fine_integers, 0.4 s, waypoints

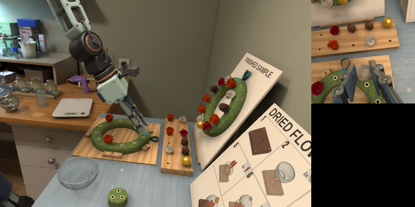R 566 -38 80, 55 -12 -83, -22 -97 -1, 28. Camera 415 -603 410, 30 87 -40, 95 -29 7
56596,-3811,7956,29295,-3331,8963,2770

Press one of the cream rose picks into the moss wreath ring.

56268,-3202,7724,29313,-3327,8919,2506
